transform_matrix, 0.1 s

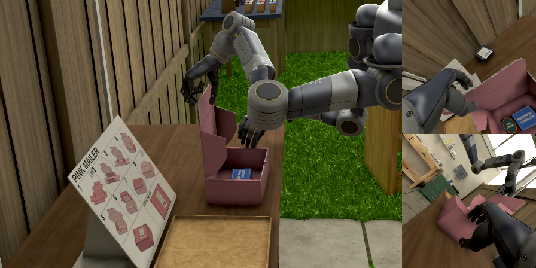R 446 -173 847, 29 64 -71, -6 76 65, 54, tips 15 14 125, 20 84 125, 4 82 125, -13 80 122, -28 81 109. L 564 25 1075, 1 1 -100, -100 5 -1, 36, tips 15 -21 124, 24 -72 126, 6 -72 125, -10 -40 66, -22 -39 60. Base. Camera 302 1637 1595, 16 -92 -36, -99 -14 -7
right matrix: -0.955 -0.063 0.290 0.446 0.144 0.757 0.637 -0.173 -0.260 0.650 -0.714 0.847; gripper: 0.054; thumb: 0.015 0.014 0.125; index: 0.020 0.084 0.125; middle: 0.004 0.082 0.125; ring: -0.013 0.080 0.122; little: -0.028 0.081 0.109
left matrix: -0.049 -0.999 0.006 0.564 -0.999 0.049 0.006 0.025 -0.007 -0.005 -1.000 1.075; gripper: 0.036; thumb: 0.015 -0.021 0.124; index: 0.024 -0.072 0.126; middle: 0.006 -0.072 0.125; ring: -0.010 -0.040 0.066; little: -0.022 -0.039 0.060
base: 0.000 0.000 0.000

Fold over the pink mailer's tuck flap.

right matrix: -0.956 -0.061 0.286 0.446 0.138 0.768 0.626 -0.171 -0.258 0.638 -0.726 0.842; gripper: 0.038; index: 0.022 0.075 0.125; middle: 0.004 0.077 0.125
left matrix: -0.049 -0.999 0.007 0.564 -0.999 0.049 0.005 0.025 -0.005 -0.007 -1.000 1.065; middle: 0.006 -0.073 0.125; little: -0.022 -0.040 0.060
